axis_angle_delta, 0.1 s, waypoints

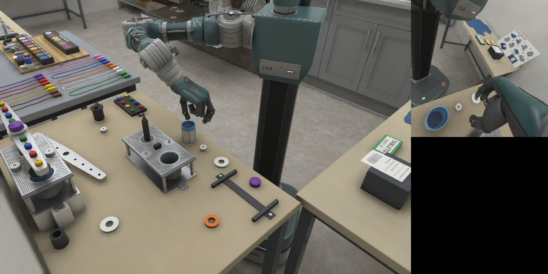R 354 -173 940, 0 -1 -100, -21 98 -1, 39, tips 15 19 124, 24 73 125, 6 74 126, -10 40 66, -22 39 59. Base. Camera 1062 175 1458, -73 -33 -60, -40 91 -1

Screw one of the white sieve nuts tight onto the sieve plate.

position: -0.9 0.8 -5.6; rotation: 0.05 0.03 1.00 14.0; gripper: 4.1; thumb: 0.0 0.0 0.0; index: 0.0 0.0 0.0; middle: 0.0 0.0 0.0; ring: 0.0 0.0 0.0; little: 0.1 0.0 -0.1
base: 0.0 -0.1 0.0
